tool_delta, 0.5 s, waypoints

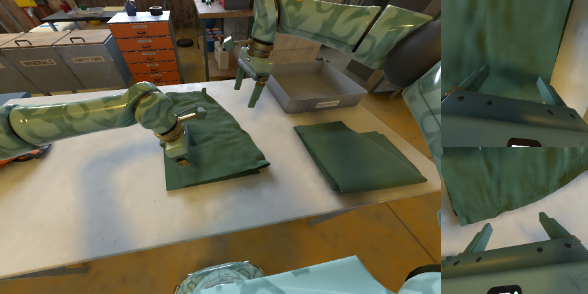R 80 279 442, -18 98 -6, -34 0 94, 100. L -83 384 262, 30 95 6, 18 0 -98, 101. Base. Head -10 52. Camera 412, 0 79 62, 100 0 0

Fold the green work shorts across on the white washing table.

R500500500 L497500508 B500500500
